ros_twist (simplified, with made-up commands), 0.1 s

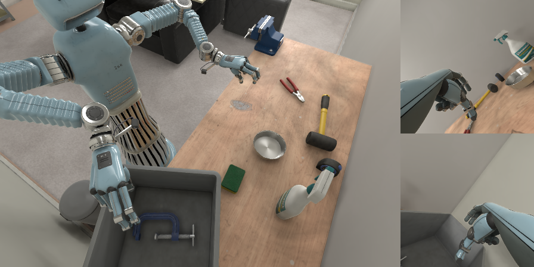R 634 -263 333, 37 -14 -92, 82 -41 40, 93, tips 16 34 127, 26 143 128, 7 144 127, -10 63 72, -21 61 63. L 519 454 177, 50 22 -84, -83 -15 -53, 60, tips 16 -51 128, 26 -128 127, 6 -128 127, -9 -63 71, -21 -61 62. Camera 840 -212 867, -35 37 -86, 73 69 -1

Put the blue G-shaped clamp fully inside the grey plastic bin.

right_twist: {linear: {x: -0.013, y: 0.004, z: 0.008}, angular: {x: -0.03, y: -0.03, z: -0.01}}
right_gripper: {position: 0.093}
right_thumb: {thumb_x: 0.000, thumb_y: 0.000, thumb_z: 0.000}
right_index: {index_x: 0.000, index_y: 0.000, index_z: 0.000}
right_middle: {middle_x: 0.000, middle_y: 0.000, middle_z: 0.000}
right_ring: {ring_x: 0.000, ring_y: 0.000, ring_z: 0.000}
right_little: {little_x: 0.000, little_y: 0.000, little_z: 0.000}
left_twist: {linear: {x: 0.000, y: 0.000, z: 0.000}, angular: {x: 0.00, y: 0.00, z: 0.00}}
left_gripper: {position: 0.060}
left_thumb: {thumb_x: 0.000, thumb_y: 0.000, thumb_z: 0.000}
left_index: {index_x: 0.000, index_y: 0.000, index_z: 0.000}
left_middle: {middle_x: 0.000, middle_y: 0.000, middle_z: 0.000}
left_ring: {ring_x: 0.000, ring_y: 0.000, ring_z: 0.000}
left_little: {little_x: 0.000, little_y: 0.000, little_z: 0.000}
